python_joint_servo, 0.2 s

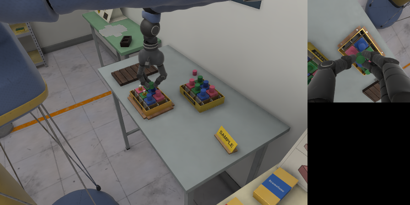R joints 86 35 -110 117 -69 -11 49, 597 -117 144, -3 5 -100, -51 86 6, 13, tips 0 -17 176, 15 18 178, -15 18 177. Torso joints 881. Base. Camera 39 -762 748, 50 58 -65, 71 -70 -8
arm.servo_j([1.507, 0.616, -1.922, 2.050, -1.203, -0.187, 0.858])
arm.gripper.move(0.013)
arm.move_thumb(0.000, -0.017, 0.176)
arm.move_index(0.015, 0.018, 0.178)
arm.move_middle(-0.015, 0.018, 0.177)
torso.move(0.881)
base.move(0.000, 0.000, 0.000)

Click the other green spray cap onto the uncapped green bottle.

arm.servo_j([1.496, 0.563, -1.917, 2.054, -1.201, -0.202, 0.933])
arm.gripper.move(0.000)
arm.move_thumb(0.000, -0.001, 0.169)
arm.move_index(0.015, 0.003, 0.172)
arm.move_middle(-0.015, 0.006, 0.172)
torso.move(0.880)
